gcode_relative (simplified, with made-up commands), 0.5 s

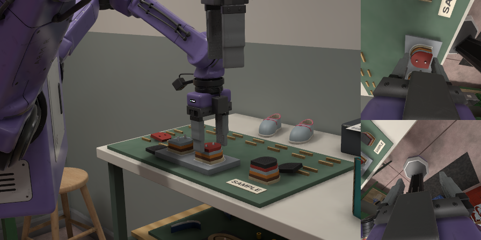R 393 -159 1178, 0 0 -100, 0 -100 0, 94. L 444 229 926, 0 0 -100, -86 -51 0, 60. Camera 219 -910 1274, 13 96 -24, 99 -15 -4

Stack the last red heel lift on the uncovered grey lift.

T2 G91 G1 X-7.8 Y24.7 Z23.4 A1.0 B1.1 C0.8 S60.2
